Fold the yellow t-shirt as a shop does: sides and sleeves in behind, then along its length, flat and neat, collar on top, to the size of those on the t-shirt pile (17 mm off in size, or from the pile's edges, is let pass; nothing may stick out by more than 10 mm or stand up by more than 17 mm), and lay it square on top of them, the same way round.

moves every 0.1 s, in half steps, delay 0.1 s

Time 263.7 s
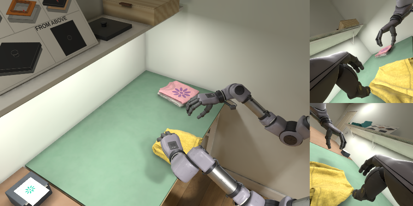C537 R551697484444582487420442481051t515514625i523580625m505580625r486580622l465581609e656696451 L519697431486582556519558421050t515485624i523421625m505420625r486420622l465420609e596695353

R546524478495500515500t500501500i500499500m500498500r500499500l500499500 L540524470516500503500r500501500
R546530478495500515500t500504500i500498500m500499500l500499500 L541530468515502505500t500499500i500501500m500501500r500501500l500501500
R546534478495500517500t500501500i500499500m500499500r500499500l500499500 L541534468517502505500m500502500r500501500l500501500
R544538480494500519500t500503500i500498500m500499500l500499500 L538538470520500504500t501496500i500502500r500501500
R542542479496500522500t500499500i500499500m500499500r500498500l500499500 L537542473522500504500t500499500i500501500r500501500
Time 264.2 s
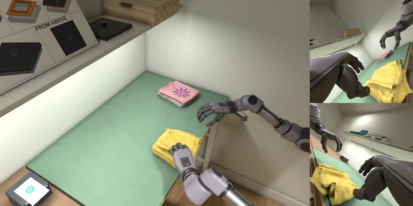C537 R564704477432571484430430484047t515517624i523578625m505579625r486579622l465579609e676702447 L530704422483571568516570431048t515485624i523422625m505422625r486421622l465421609e608702337

R536544484496500522500r500499500l500499500 L532544476520500504500r500501500l500501500
R529546486494498519500t500499500r500499500l500499500 L525546480520500504500t500500501r500501500
R520544489495498517500m500499500 L519544487520502504500t500501500i500501500r500501500l500501500
R515544492495500517500t500501500i500499500r500499500l500499500 L514546489518502503500t500499500r500501500l500501500
R511544493495500515500t500504500i500498500 L511542493515500505500m500501500
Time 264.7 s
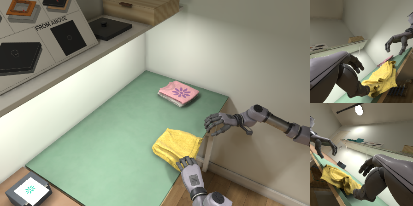C537 R571716473420557481444418487046t515516624i523577625m505577625r486578622l465578609e692703448 L537716418481557580513582445046t515484625i523423625m505422625r486422622l465422609e615703323

R506540493496500513500t500501500i500499500 L509540497513500504500
R503532497497500510500 L506534500510500501500
R501524498500498508500 L502524501508500500500r500501500l500501500
R501518498500498506500 L502518501506500502500
R500512500499500504500 L500510500
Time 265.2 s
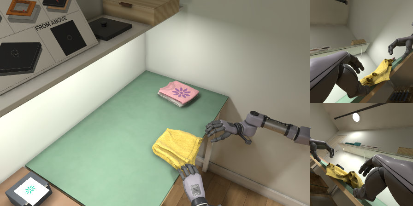C537 R572725472414547480454412489044t515518624i523576625m505577625r487577622l466578609e693703450 L539725417479547585511588454045t515483624i523423625m505423625r487423622l466423609e614703321

L500504500502502501500
hold
hold
hold
R498500499 L499500502
R496500499 L499500504500498500500
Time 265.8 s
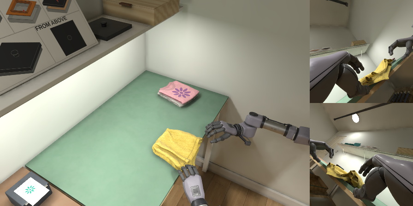C537 R572725472414547479454412489044t515517624i523576625m505577625r487577622l466578609e692703450 L539725417479547586511588455045t515483624i523423625m505423625r487423622l466423609e613703322

R492498498499502502500 L500502508502498501500
R488498498499502504500t500499500i500501500 L498502512504498501500
R484498497498502506500 L497500516506496502500
R478494498498504508500 L497500518506496502500
R478494498498506508500 L496502520506496502500
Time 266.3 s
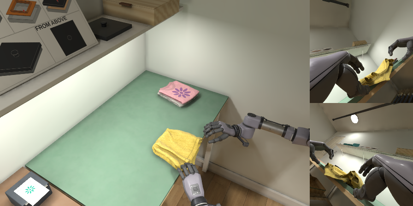C537 R569724471412543481458410491045t515517624i523577625m505577625r487577622l466578609e689703449 L538725421476543587511590458045t515483624i523423625m505423625r487423622l466423609e613703325

R476496497500504506500 L496500522508496502500
R476498497500504506500 L495500524508496502500
R474496496498504508500 L493500523508496502500t500499500
R474498496498504506500 L493500525506496502500i500501500m500501500
R474498496498504506500 L493500525506496502500r500501500l500501500
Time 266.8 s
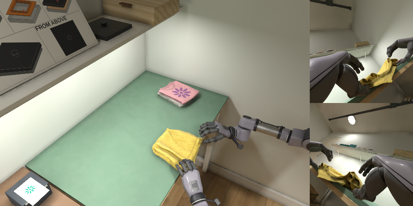C537 R562724471409538484463407494045t515517624i523577625m505577625r487577622l466578609e684703448 L537725426473537589511593464044t515482624i523423625m505423625r487423622l466423609e612703330

R478498498500504506500t500501500i500499500 L494498521506496502500i500501500
R484500497i500498500m500498500r500498500l500498500 L495496515t500498500i500502500m500502500r500502500l500501500
R488500498499502502500t500503500m500499500 L498496508t500497500m500501500r500504500l501504500
R492500500t501508500i500497500m500498500r501494500l501494500 L497496503t500492499i500504500m500502500r501506500l501506500
R496500501t500502500i500498500m500498500r500498500l500498500 L498496499t500498500i500502500m500503500r500502500l500502500
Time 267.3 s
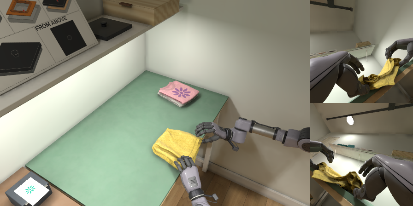C537 R557723470407534486466406495042t515518624i523575625m505576625r487575622l466576609e678703448 L535725431470535589511594467040t515480624i523426625m505425625r487427622l466426609e610703335

Rt500504500i500497500r500496500l501496500 L500496500t500495499i500503499r500503500l501503500
Rt500498500i500499500r500502500l500501500 L500498500t500502500i500501500r500499500l500499500
Ri500501500
Ri500501500r500502500 Lt500502501l500499500
L500498500
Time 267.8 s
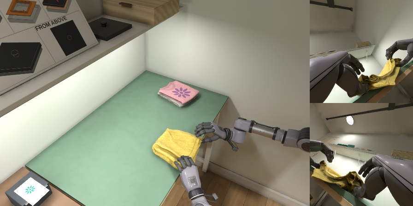C537 R557723470407534486466406495038t515521624i523573625m505574625r487574622l466574609e677703448 L535724431470535589511594467035t515478624i523428625m505428625r487428622l467428609e610703335

hold
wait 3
Rt500502500i500498500m500498500r500498500l500498500 Lt500498500i500502500m500502500r500502500l500502500
R499500502t500505500m500499500r501494500l501495500 L499498502t500494499m500501500r500505500l501505500
R499502502t500501500i500499500m500499500r500499500l500499500 L498500501t500497500i500501500m500501500r500502500l500501500
R502504501t500503500i500497500m500496500r500497500l501497500 L498502499t500496500i500504500m500504500r500504500l501503500
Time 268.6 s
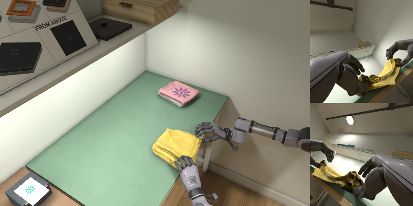C537 R557723471407534486466406495034t515523624i523572625m505572625r487571622l467571609e677703448 L535723431470535589511594467030t515475624i523430625m505429625r487431622l467431609e610703335

R502506501t500504500i500495500m500495500r500496500l501497500 L501504498t500498500i500502500m500501500r500504500l501504500
R502506501t500504500m500495500l501495500 L502504499t501489497i500506499m500503499r500505500l501505500
R502504501t500504500i500495500m500495500r500495500l501496500 L500504500t500498500i500502500m500502500r500502500l500502500
R502504501t500504500i500495500m500495500r500496500l501496500 L500504500t500497500i500504500m500505500r500502500l500502500
R500506500i500495500r500496500 Li500503500
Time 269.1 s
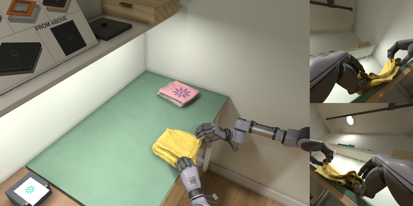C537 R558725471407534486466406495023t515528624i522565625m505565625r488565622l468566609e677702448 L535725431470535589510594467020t515469624i522435625m505434625r488436622l468435609e610703335

R500504500t500504500i500495500m500496500r500496500l501496500 L501504498t500498500i500504500m500505500r500503500l501503500
R502502501t500504500m500497500 Lt500497500i500502500m500501500r500505500l501505500
R502504501t500504499i500497499r500497500l501496500 L501504498t501488497i500506499m500503499
R502506501t501516495i499491497m500495498r501494500l501494500 L501504498t502478492i499511496m500506498r500504500l501504500
Rt502525490i499486495m500493497 L501504498t503473489i499514495m500508497r500503500
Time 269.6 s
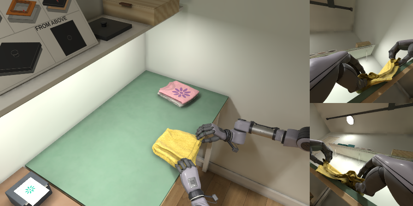C537 R558726471407534486466406495012t516533624i522560625m505561625r488560622l469561609e677702449 L535725430471535589511594467008t516462623i522441625m505438625r488441622l469440609e610703335

R502504499t503525489i499487495m500493497 L501504498i499511496l500502500
Rt502519492i499489496m500494498r500498500l500498500 Lm500505498r500502500l500502500
Rr500498500 L500502500i499513495m500505498r500502500l500502500
R500502500t502519491i499487495m500494498l500498500 Lt503482491m500506498r500502500l500502500
Rt503520491i499486495m500493498r500497500l501497500 Li499514495r500502500l500502500
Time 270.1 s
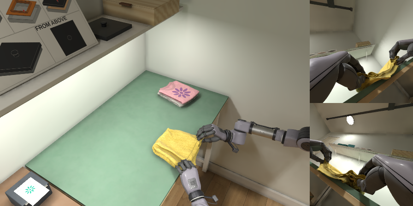C537 R558726471407534486466406495000t516542622i521557624m505557624r489555622l470556609e677702449 L535726430470535589510594467000t515455621i521442624m505442624r488444622l470443610e610702335

hold
Ri499485495 Lm500507498
Rt503522490i499485494m500493497r500498500l500499500 Lt503481491i499514495r500501499l500501500
Ri499485494l500499500 Lr500502499
Ri499484494m500492497l500499500 Lt503480490i499515494m500507497l500501500
Rt503523489l500499500 Ll500502500
Rr500499500l500499500 Lt503479490
R500498500t503524489i499484493m500492497l500499500 L498498499
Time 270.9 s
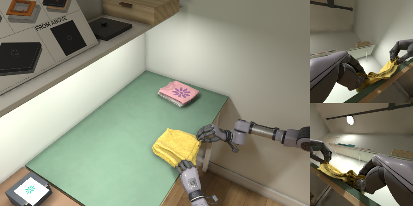C537 R558727471407534486466406495000t516541623i521556625m505555625r489551622l471552610e677702449 L535726430470535589511594467000t515456621i521443625m505443625r489447621l471446610e610702335

R499494502501500498500r500499500l500499500 L498496499
R498490501l500499500 L496490499498500499500m500508497r500501500
R497486503501498496500t503525488i499483493m500491496r500499500l500499500 L494486498496500499500
R495480503500498494500 L492478498494500498500
R494474505500498492500 L490474497492500498500
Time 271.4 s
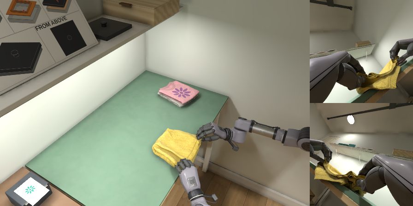C537 R558724471408537486464407494000t516541623i521556625m505555625r489550622l471551610e678702448 L534724430471536588511593465000t515455622i521443625m505443625r489448621l471447610e610703334

R496470505500498492500 L488472497493502496500i499516494
R496470505502500492500l500499500 L488472497492502498500
R494470507502500492500 L488468498492502498500
R494468507502500492500 L488470498492500498500
R494468505502498492500 L488470498492500498500r500501500
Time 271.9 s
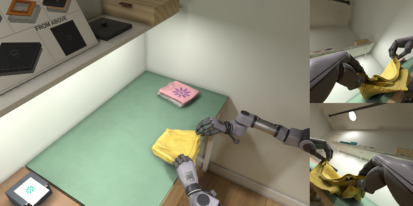C537 R556716473412544485456410493000t516541623i521555626m505555625r489549622l471550610e679703446 L531716429473544586513590458000t515456622i521443625m505443625r489448621l471447610e611703333

R494470505500498492500 L490470497492502498500l500501500
R494476505500498494500 L490474497494502498500
R495478503502500494500 L490478497494500498500
R498484501 L494486500
R499492502501500498500 L498492499498500499500
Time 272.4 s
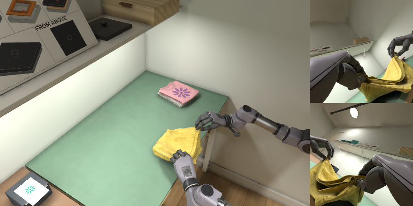C537 R555710474414549484451413491000t516541623i521555625m505555625r489549622l471550610e678703445 L528710428475549583514587453000t515456622i521443625m505443625r489449621l471448610e610703333

R499496502 L500496500
Rr500499500
hold
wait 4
R502502499 L500502500
R502506499499500504500 L502506501504500501500
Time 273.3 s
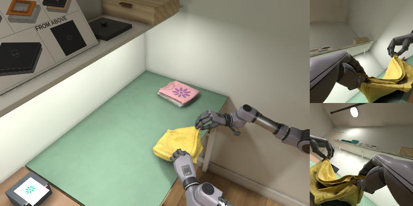C537 R555709474415550484451413491000t516541623i521555625m505555625r489548622l471550610e677703445 L528709428475550583514587452000t515456622i521443625m505443625r489449621l471448609e610703333

R502510499498500508500 L506510502508500502500
R503514497498500512500 L506514502512500503500
R505518497497502516500 L506518502515498505500
R505520497497502518500 L508522500517498505500
R505522497497502518500 L510524501517498505500
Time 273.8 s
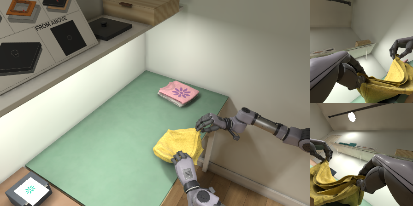C537 R556712473410540484460409493000t516541623i521555626m505555625r489548622l471550610e679703447 L530712429473540587512592462000t515456622i521443625m505443625r489449621l471448609e609702332

R504522495497502518500 L510522503517500505500
R504522495496500520500 L507522504519500506500
R503520497497500518500 L507520504519498508500t504478489
R504520499497502516500 L507518504517498507500
R505516497498502514500 L506516502513498504500
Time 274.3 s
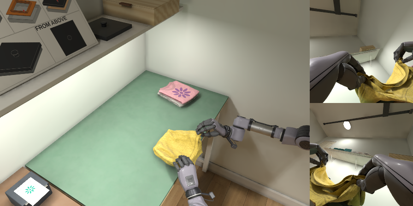C537 R557717472404524485476403496000t516541623i521556626m505555625r489548622l471550610e676702450 L532718430469524592507597478000t515456622i521443625m505443625r489449621l471448609e606702335

R501510496499500510500 L504510501508500502500
R499506498498500506500 L502506501506500502500t503479490
R498498499t502518492i499488495m500495497r500503500l499503500 L501496502t502486494i499511496m500505498r500498501l499497500
R498490499t500506498i500495498m500499499r499506500l499504500 L501490502t501498499i500504498m500502499r500495500l499496500
R498488499t499493501i500504499m500505500r499509500l497514501 L499490502t500511502i500496500m500496500r499493500l499494500
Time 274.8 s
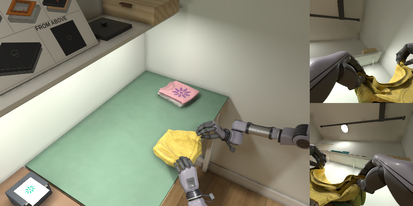C537 R557719472403518485482402498000t516541623i521556626m505555625r489550622l471551609e673701451 L533718430468517593505599484000t515456622i521443625m505443625r489448622l471447609e604701337

R500492500t499495502i500502500m500502501l499504500 L498492501t500509503i500499500m500499500l499495500
R500494500t499491502i501506500m500505500r499508500l499504500 L499494502t500513502i500495500m500495500r499493500l499495500
R500496500t500491501i501507500m500506500r499508500l499504499 L500496500t500510501i501493500m500494500r499492500l499494500
Ri501507500m500507500r499508500 Lm500494500l499494500
Rl499506500 Lt500503500l499494500
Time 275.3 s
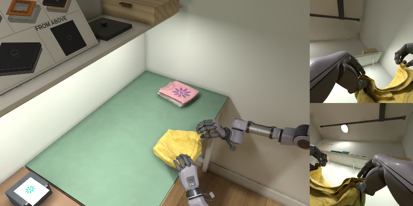C537 R557717472403518485482402498019t515530625i522563625m505563625r488563622l469562609e674701451 L533717430469517593505599484020t515471624i522436625m505436625r488436621l469437609e605701337

Rm500502500l499505500
hold
hold
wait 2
R500498500 L500498500
R500496500 L500496500
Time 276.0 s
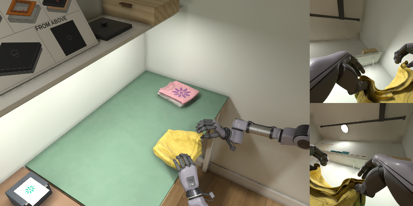C537 R557717472403518485482402498022t515528625i522565625m505565625r488566622l468567609e674701451 L533717430469517593505599484022t515472624i522434625m505435625r488435621l468433609e605701337

R498494499 L499492502
R498490501 L499490502
R498488501 L499490502
R499490502 L498490501
R499490502 L498490499
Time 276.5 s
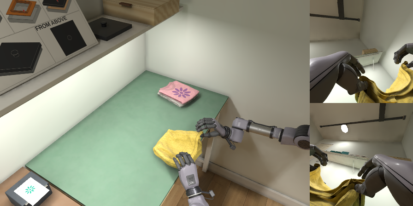C537 R557714472403518485482402498022t515528625i522565625m505565625r488566622l468567609e675701451 L532714431469517593505599484022t515472624i522434625m505435625r488435621l468433609e606701336

R498490501 L498490499
R498492499 L499492502
R500494500 L499494502
hold
hold
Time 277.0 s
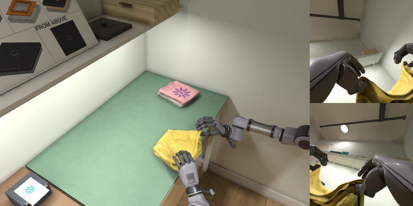C537 R556712472403518485482402498022t515528625i522565625m505565625r488566622l468567609e675702451 L532712431469517593505599484022t515472624i522434625m505435625r488435621l468433609e606701336

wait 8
R498500499t500503500i500498500m500498500r500497500l500498500 Lt500498500i500501500m500502500r500501500l501502500
Rt500505499m500499500r500495500l501495500 L498500499t500496499m500501500r500504500l501504500
R498500501t501514497i500494499m500497499r501494500l501494500 Lt501487497i500505499m500503499r500505500l501505500
Rt500503500i500498500m500498500r500498500l500498500 L499502502t500498500i500502500m500502500r500502500l500502500
R500500500t500502500i500496500m500495500r500496500l501497500 Lt500499501i500504500m500504500r500503500l501504500
Rt500499501i500497500r501494500l501495500 L500502500t500501502r500504500l501506500
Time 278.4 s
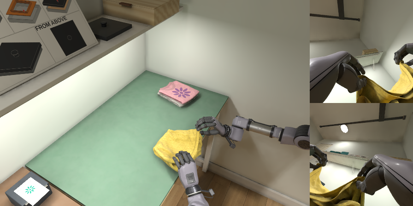C537 R556712472403518485482402498010t515537623i522561625m505562625r488561622l469562609e675701451 L532713431469517593505599484012t515464623i522438625m505438625r488439621l469438609e606701336

R500502500t500502500i500496500m500495500 Li500504500m500504500
R500502500i500496500m500495500r501494500l501495500 L500504500t500496500i500504500m500504500r500505500l501506500
Rt500503500i500496500m500495500r501494500l501495500 Lt500494499i500504500m500504500r500504500l501506500
Ri500496500m500495500r501494500l501495500 L500500500i500504500m500504500r500505500l501506500
Rt500503500i500496500m500495500r501494499l501495500 Lt500495500i500504500m500504500r500505500l501506500
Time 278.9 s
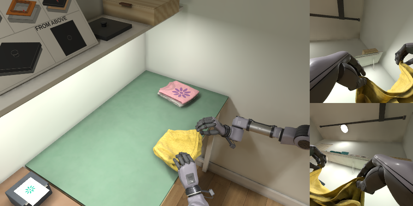C537 R556713472403518485482402498002t515538624i521556625m505555625r489552622l470554609e675701451 L532713431469517593505599484004t515462624i521443625m505443625r489445621l471447610e605701336

Rt500503500i500496500m500495500l501495500 Li500504500m500505500r500505500
Rt500504500i500495500m500495500 Lt500497500i500504500m500505500r500505500
Rt500505500i499494499m500494499 Lt500494500i500505500m500505500r500504500
Rt500507499i499493498m500495499 Li499506499m500506499
Rt501511497i499493498m500495498 Lt500493499i499506499m500506499
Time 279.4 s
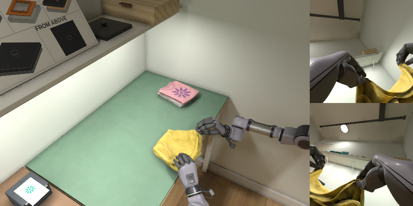C537 R556713472403518485482402498000t515537626i521552626m505550627r489547621l472549610e675701451 L532713431469517593505599484000t515460626i521447626m505448627r489452622l472451610e605701336

Rt502523491i499488495m500492496 Lt501486495i499508497m500506497
Rt504533485i499482492m500489494 Lt503475490i499513495m500510495
Rt504534484i498481492 Lt505465483i499517492m500512493
R499496502 L498496501498500499500
R498492501501500498500 L496492501496500499500
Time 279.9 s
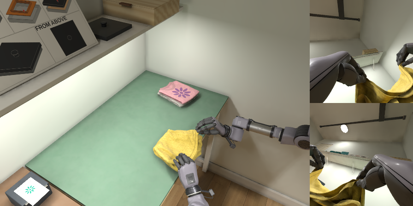C537 R556713472403518485482402498000t514539625i521550626m505550627r489547621l472549609e675701451 L532713431469517593505598483000t513457625i521451625m505448627r489453622l472452610e605701336

R495488503502500494500m500488493 L496488501494502498500
R493484504503498490500 L493482502490502497500
R489478507502498488500 L489478503488500497500
R488474511502500486500m500488494 L484472506487500496500
R486472512503500484500 L481470507485502495500
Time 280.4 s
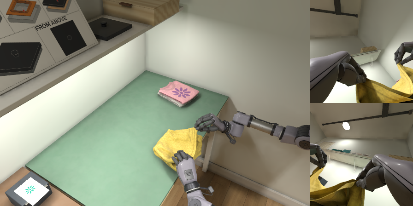C537 R554708474405526485475403496000t514539625i521550625m505550627r489547621l472549609e676702451 L530709432470525592508597476000t513457625i521451625m505448627r489453622l472452610e606702335

R484470512503498482500 L479470506483502495500
R481468513503498482500 L479470508483500495500
R480470513503500482500 L477470508483500495500
R479474515503500482500 L476472510483500495500
R479476515503500482500 L476474510483500495500
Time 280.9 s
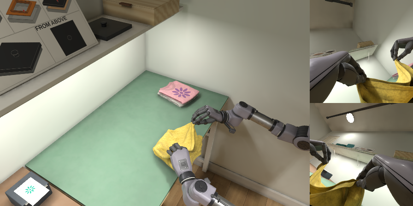C537 R550701477410541484460409493000t514539625i521550625m505550627r489547621l472549609e673701449 L524701433473541587512591461000t513457625i521451625m505448627r489453622l472452610e606701337

R476474516504500480500 L473474513481500494500t506468484
R476476518504500480500 L471476512481500494500
R476480518503500482500 L471478512483500495500
R479484515503500484500 L476484510485500495500
R483488509502500486500 L481488509487500496500
